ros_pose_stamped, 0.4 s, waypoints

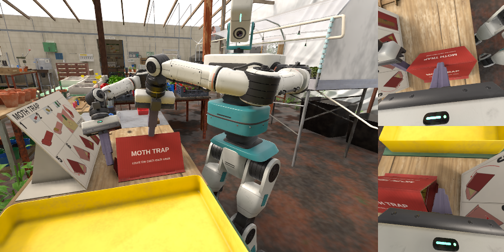R 614 -129 44, 8 54 -84, 90 -41 -17, 0. L 465 -76 143, -4 -32 -95, -91 40 -10, 0. Base. Camera 807 537 403, -62 -72 -32, -76 65 1
right_pose: {position: {x: 0.6135, y: -0.1289, z: 0.0442}, orientation: {x: -0.818, y: -0.499, z: -0.185, w: 0.219}}
right_gripper: {position: 0.0000}
left_pose: {position: {x: 0.4654, y: -0.0764, z: 0.1425}, orientation: {x: 0.531, y: -0.831, z: 0.127, w: 0.105}}
left_gripper: {position: 0.0000}
base: {forward: 0.0000, left: 0.0000, turn_left: 0.000}

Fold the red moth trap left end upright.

right_pose: {position: {x: 0.5950, y: -0.1103, z: 0.0321}, orientation: {x: -0.818, y: -0.463, z: -0.109, w: 0.324}}
left_pose: {position: {x: 0.4683, y: -0.0767, z: 0.1335}, orientation: {x: 0.533, y: -0.831, z: 0.127, w: 0.101}}
left_gripper: {position: 0.0001}
base: {forward: -0.0001, left: 0.0000, turn_left: 0.000}
